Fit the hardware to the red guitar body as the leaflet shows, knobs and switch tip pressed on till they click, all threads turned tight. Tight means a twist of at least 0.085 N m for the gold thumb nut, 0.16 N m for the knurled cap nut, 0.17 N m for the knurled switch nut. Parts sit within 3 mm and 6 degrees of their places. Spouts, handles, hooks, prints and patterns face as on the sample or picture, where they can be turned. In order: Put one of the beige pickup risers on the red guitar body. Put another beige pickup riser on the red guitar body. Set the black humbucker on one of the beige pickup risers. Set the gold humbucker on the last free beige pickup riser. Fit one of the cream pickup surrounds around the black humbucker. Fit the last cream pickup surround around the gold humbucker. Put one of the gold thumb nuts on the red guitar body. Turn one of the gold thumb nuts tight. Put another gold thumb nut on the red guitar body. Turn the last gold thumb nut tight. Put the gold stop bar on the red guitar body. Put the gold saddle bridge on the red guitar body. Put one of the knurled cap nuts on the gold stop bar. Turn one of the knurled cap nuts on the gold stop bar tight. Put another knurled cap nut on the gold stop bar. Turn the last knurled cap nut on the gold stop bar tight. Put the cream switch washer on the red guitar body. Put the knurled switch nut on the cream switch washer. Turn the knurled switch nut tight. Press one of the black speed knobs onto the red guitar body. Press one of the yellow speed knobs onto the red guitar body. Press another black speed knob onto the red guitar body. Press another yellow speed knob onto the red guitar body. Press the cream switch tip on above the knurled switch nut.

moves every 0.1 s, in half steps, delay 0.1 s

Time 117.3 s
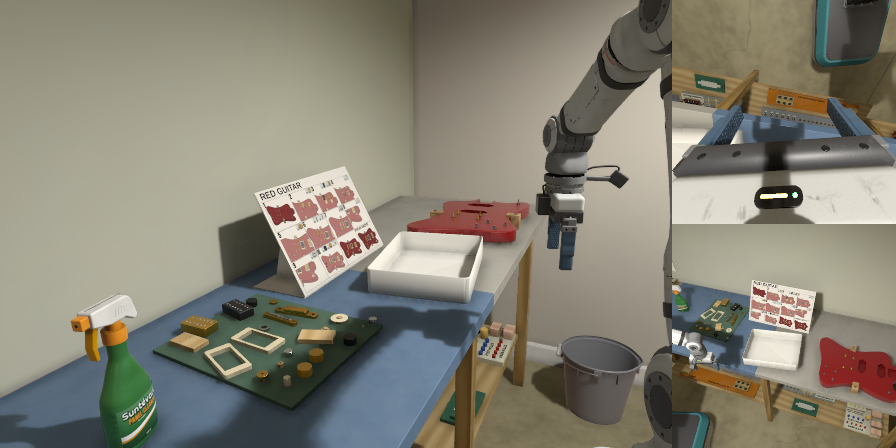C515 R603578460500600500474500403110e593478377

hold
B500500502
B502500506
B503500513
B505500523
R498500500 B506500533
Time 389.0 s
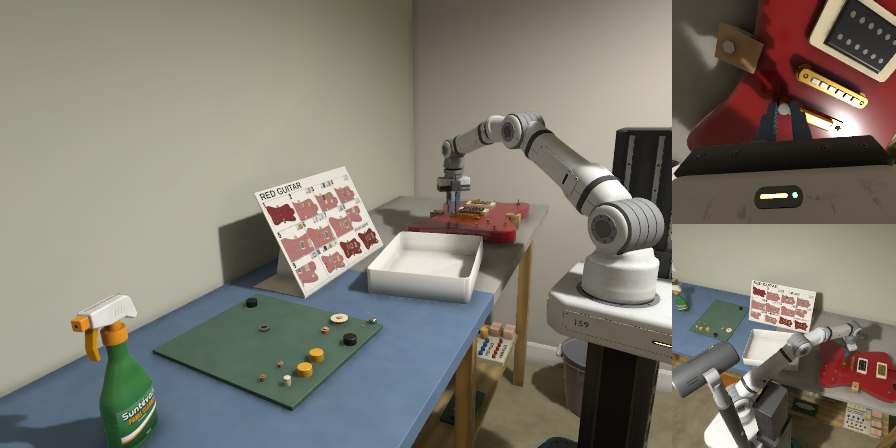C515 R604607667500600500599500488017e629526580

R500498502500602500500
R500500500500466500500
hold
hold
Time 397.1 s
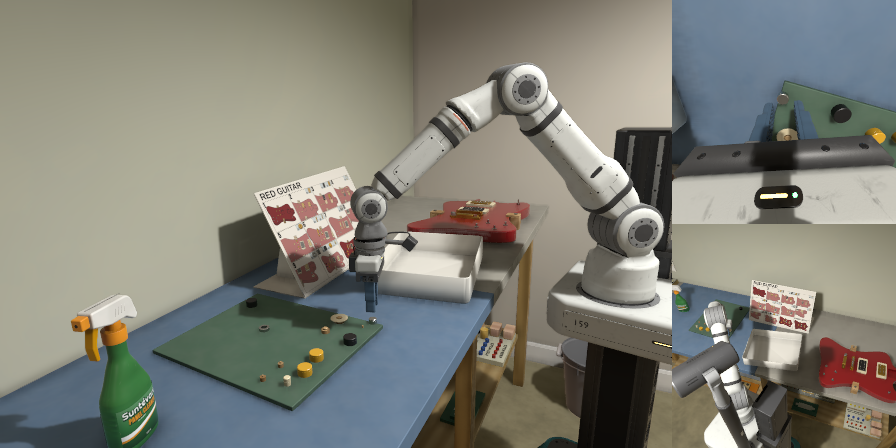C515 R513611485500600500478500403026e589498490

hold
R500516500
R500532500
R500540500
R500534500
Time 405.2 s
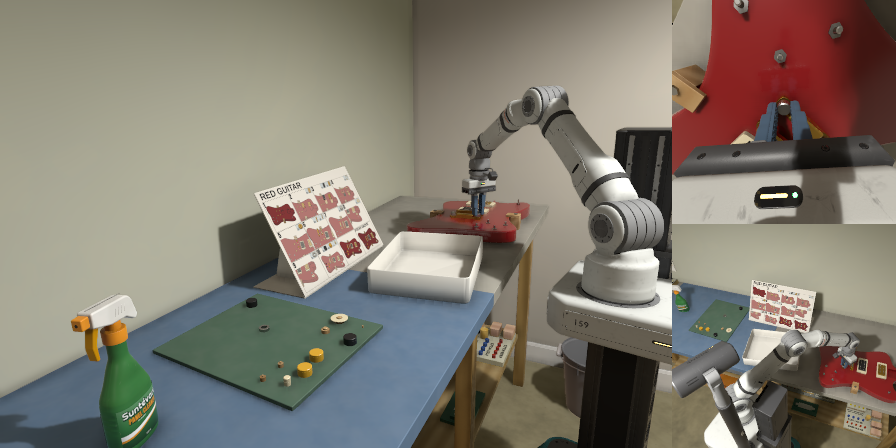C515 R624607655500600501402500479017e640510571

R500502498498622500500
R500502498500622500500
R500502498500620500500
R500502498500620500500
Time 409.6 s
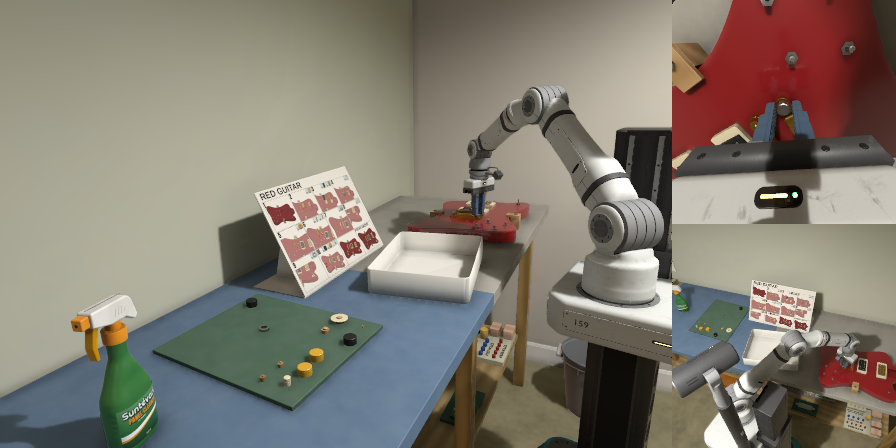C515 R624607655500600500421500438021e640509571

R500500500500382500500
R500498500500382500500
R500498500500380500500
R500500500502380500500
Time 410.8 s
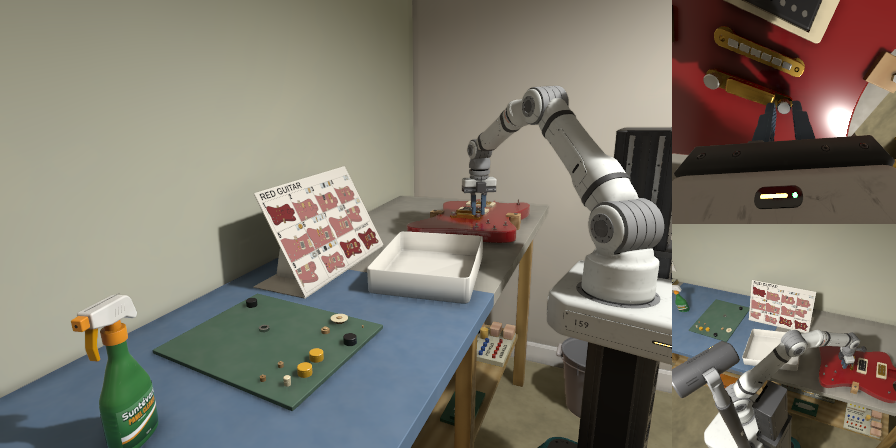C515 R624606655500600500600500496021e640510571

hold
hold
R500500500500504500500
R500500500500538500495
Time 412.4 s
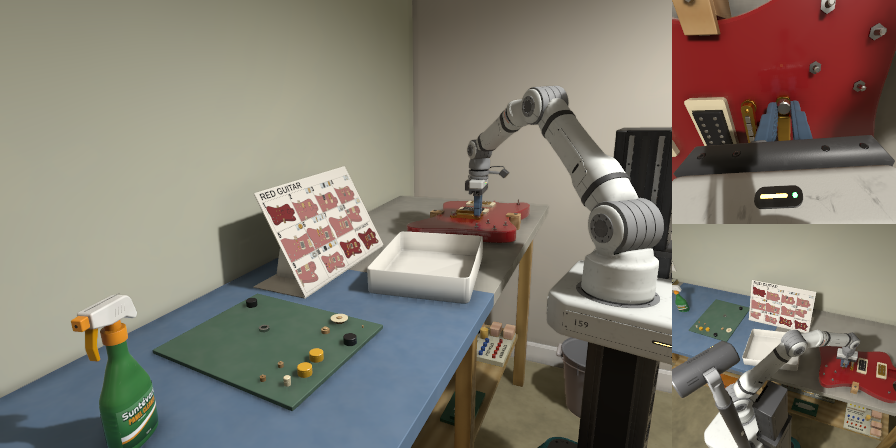C515 R623607655500600500444500417017e640510571

R500500496498618500500
R500500496498618500500
R500500496498620500500
R500500496498620500500
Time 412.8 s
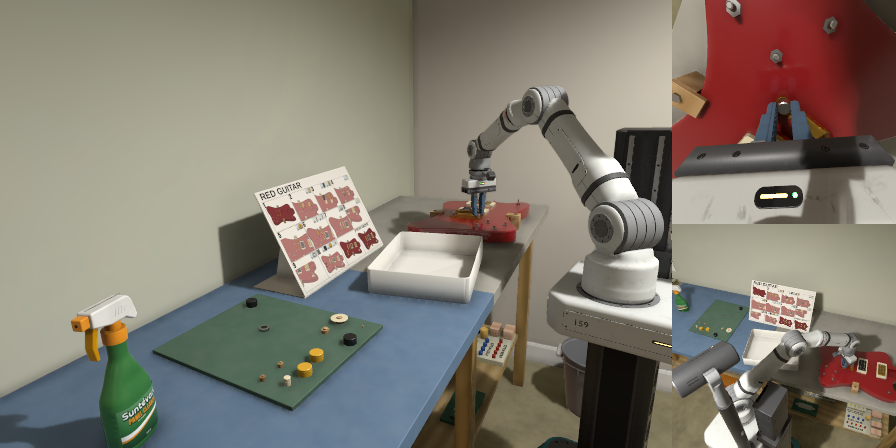C515 R624607655500600501401500486017e640510571

R500500496498620500500
R498500496500620500500
R498500496500620500500
R498500496500618502500
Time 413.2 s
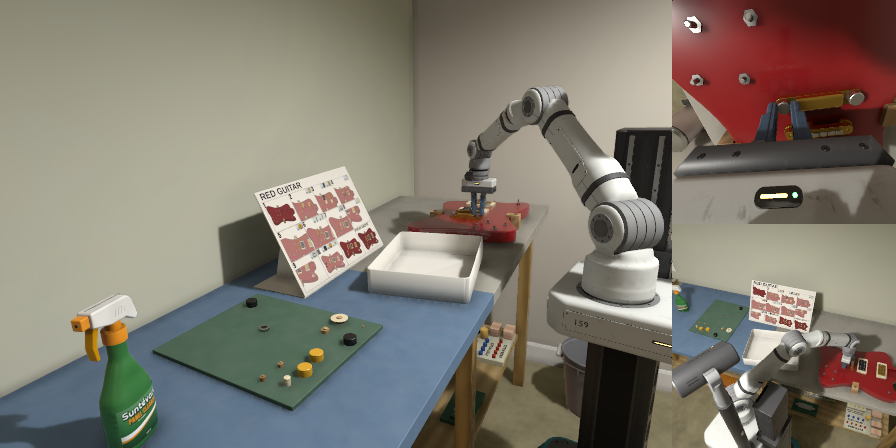C515 R624607655501600500424500565017e640510571

R498500496500618502500
R498500496500620502500
R498500496500620500500
R498500498500620500500
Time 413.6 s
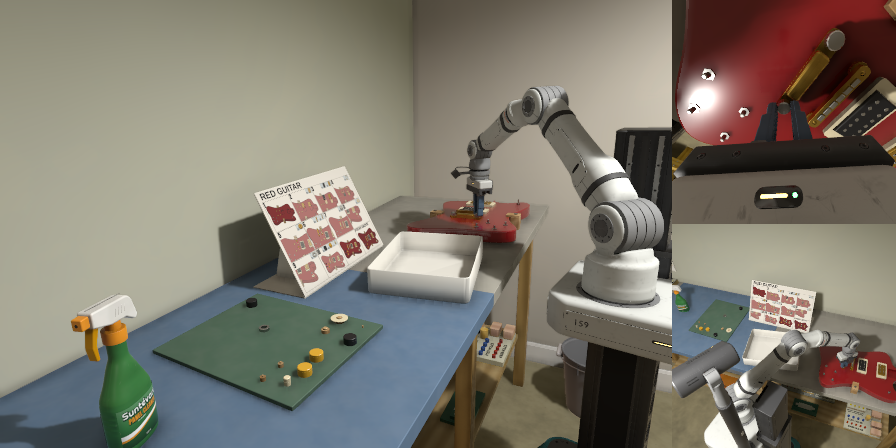C515 R624607655500600500497500600017e640510571

R498500498500620500500
R498500498500620502500
R498500498500616502500
R498500498500582500500
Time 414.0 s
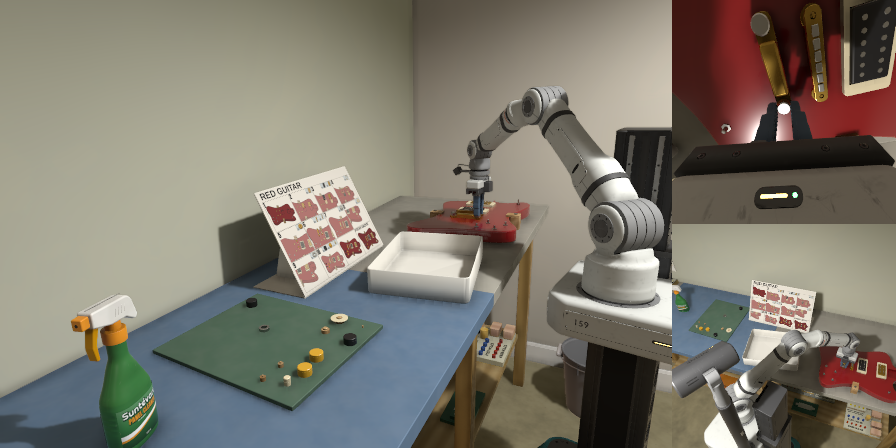C515 R624607655500600500573500569017e640510571

hold
R498500500500508500500
hold
R498500500500500500510
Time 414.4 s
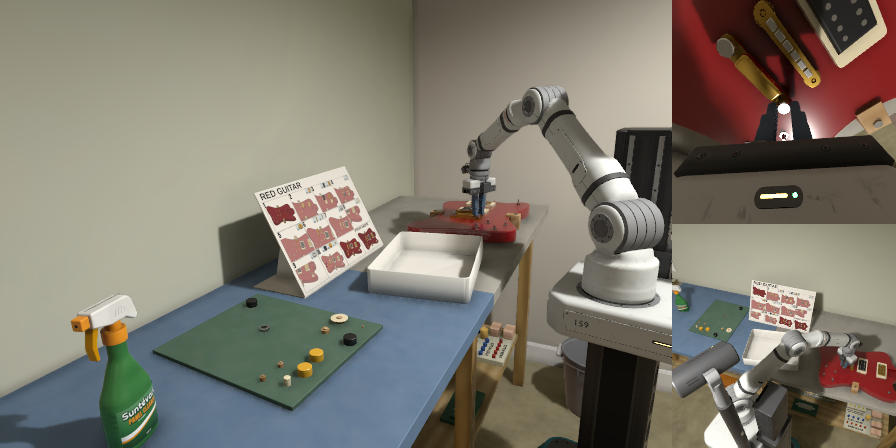C515 R624607655500600500592500538017e640510571

R498500500500500500504
hold
hold
R500500500500496500500
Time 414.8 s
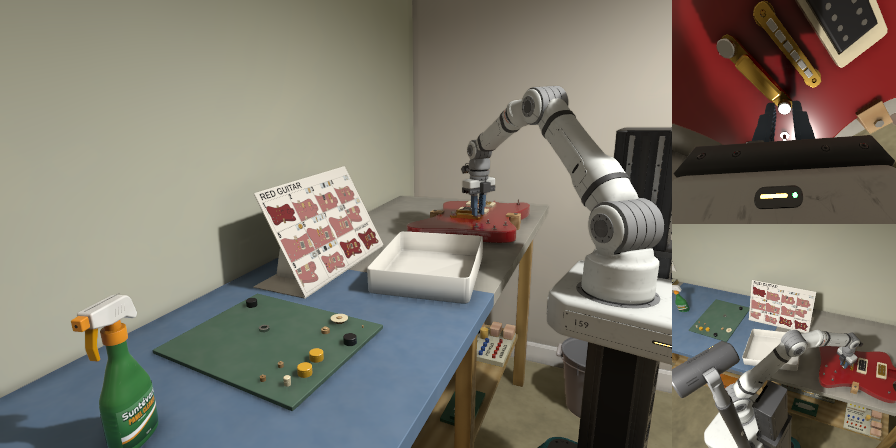C515 R624607655500600500593500538021e640510571

R500498500500462500500
R500498500500418500500
R500498500500388500500
R500498500500380500500
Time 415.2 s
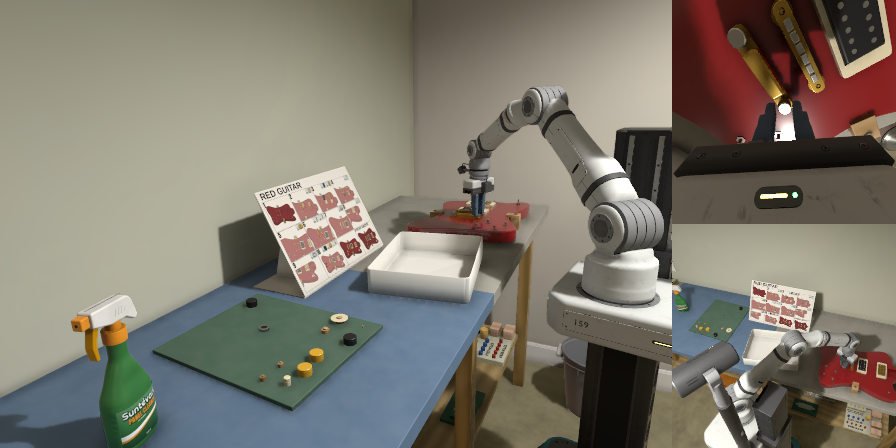C515 R624607655500600500579500561021e640510571

R500500500500380500500
R500500498500382500500
R500500498500382500500
R500498500500380500500
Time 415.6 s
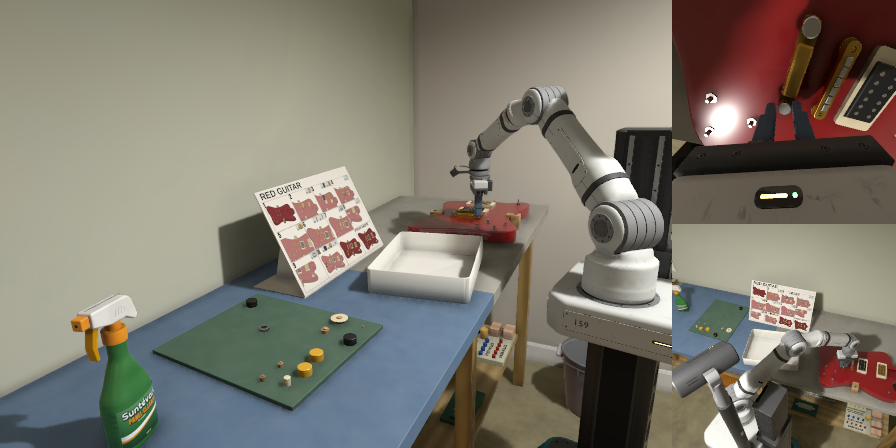C515 R624607655500600500508500600021e640510571

R500500500500380500500
R500500500500380500500
R500500500500380500500
R500498500500380500500
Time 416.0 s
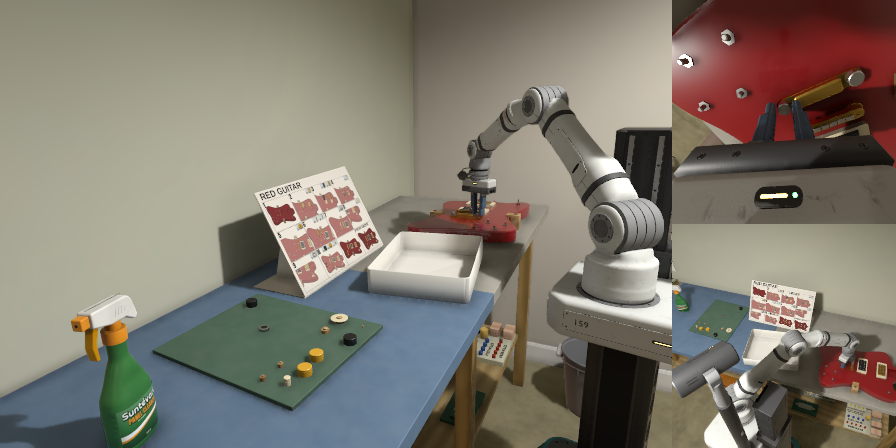C515 R624607655500600500431500572021e640509571

R500500500500380500500
R500500500500382500500
R500500500500382498500
R500500500500380498500
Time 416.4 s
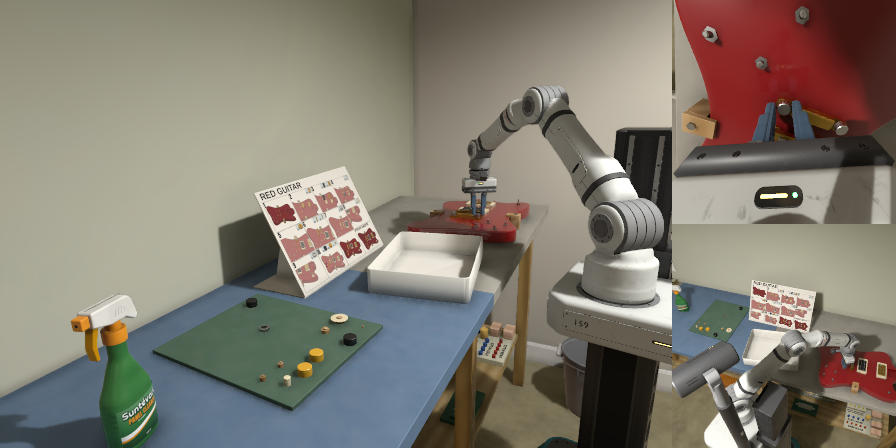C515 R624607655500600500400500496021e640509571

R498500500500380500500
R500498500500380500500
R500498500500380500500
R500500498500380500500
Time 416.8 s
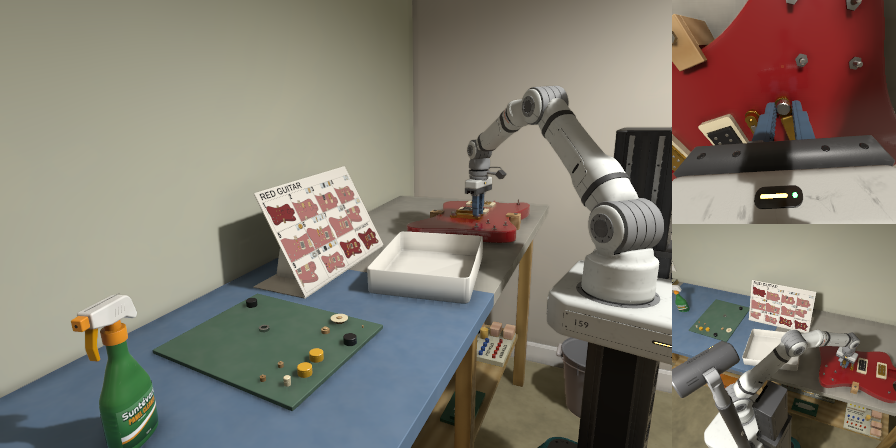C515 R624607655500600500436500423021e640510571

R500500498500380500500
R500500500500382500500
R500498500500382500500
R500500500500380500500
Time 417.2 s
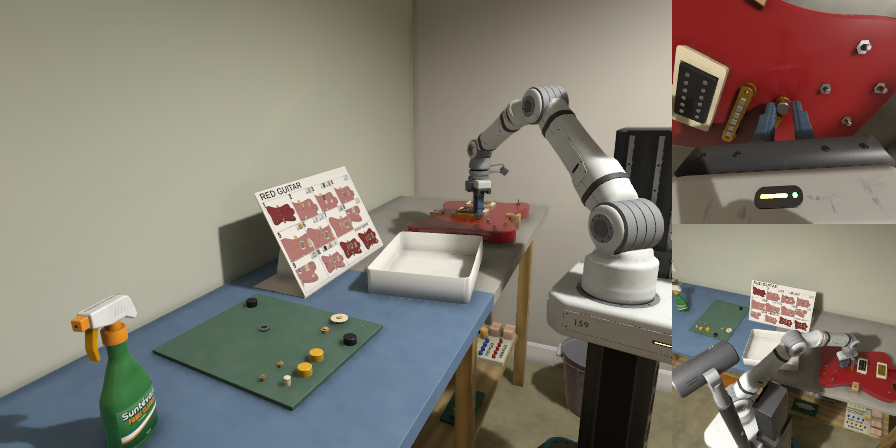C515 R624606655500600500515500401021e640509571

R500500500500380500500
R500500500500380500500
R500500500500380500500
R500500498500384500500
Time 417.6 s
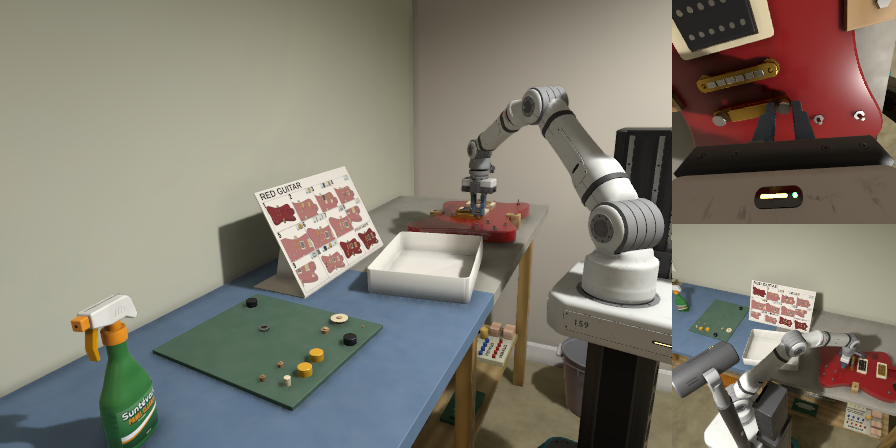C515 R624607655500600500583500445021e640510571

R500500498500418500500
R500498500500462500492
hold
hold
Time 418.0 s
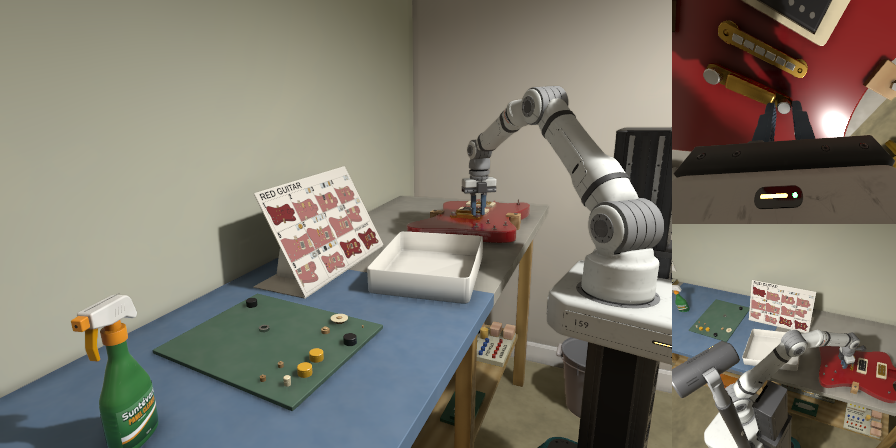C515 R624607655500600500600500500021e640510571

hold
R498500500500504500500
R498500500500538500496
R498500500500584500500
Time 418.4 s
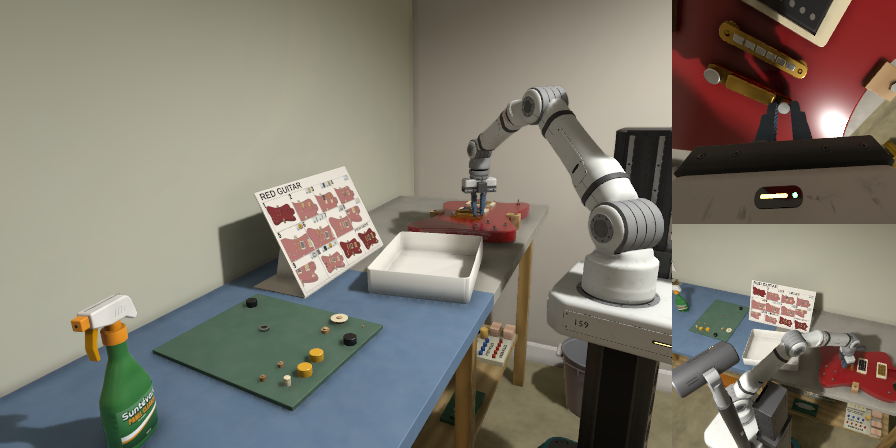C515 R624606655500600500600500499016e640510571

R500500500500612500500
R500500500502618500500
R500500500502620500500
R500500498500620500500
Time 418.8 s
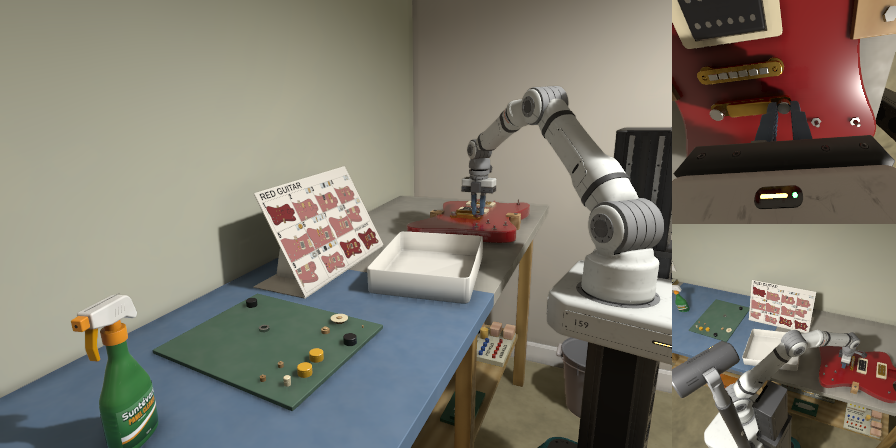C515 R624606655500600500577500436016e640510571

R500500498500620500500
R500500498500620500500
R500500498500620500500
R500500498500618502500
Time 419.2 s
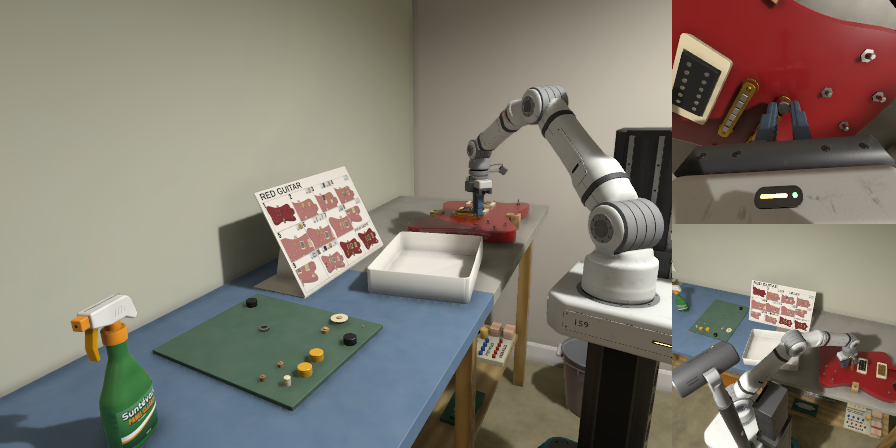C515 R623606655500600500504500400016e639510571

R500500498500618500500
R500500498500620500500
R500500496500620500500
R500500496500620500500
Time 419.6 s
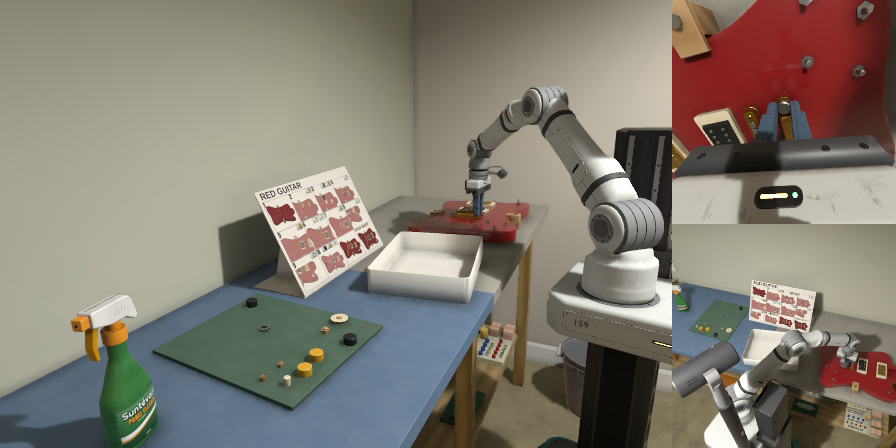C515 R624607655500600500428500430016e640510571

R500500496500620500500
R500500496498620500500
R500500496498620502500
R500500496498620502500
